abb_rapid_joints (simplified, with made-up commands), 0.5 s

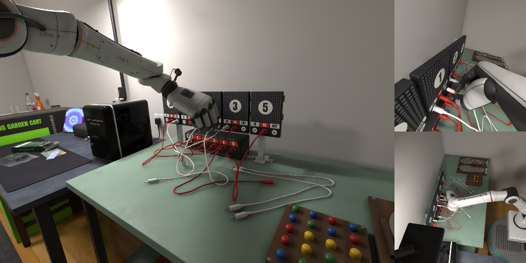R joints -13 33 73 -74 82 104, 804 -25 905, 42 -7 -91, -1 -100 7, 0, tips 30 53 177, 30 81 178, 9 62 104, -14 58 93, -30 56 83. Torso joints 328. Base. Camera 224 -402 1097, 77 58 -28, 59 -81 -6
MoveAbsJ [-12.5,33.1,72.5,-73.6,81.9,103.6], v10, fine, tool0;
g_MoveTo 0.0;
Set_thumb [30.2,53.0,176.9];
Set_index [29.7,80.9,178.4];
Set_middle [8.9,62.2,104.5];
Set_ring [-14.1,58.0,93.0];
Set_little [-30.3,55.8,83.4];
Set_torso [327.9];
Set_base [0.0,0.0,0.0];

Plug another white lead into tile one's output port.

MoveAbsJ [-12.5,33.2,72.4,-73.5,81.9,103.5], v10, fine, tool0;
g_MoveTo 0.2;
Set_thumb [31.0,62.0,174.8];
Set_index [28.8,65.6,173.6];
Set_middle [8.9,62.5,104.1];
Set_little [-30.6,56.0,83.1];
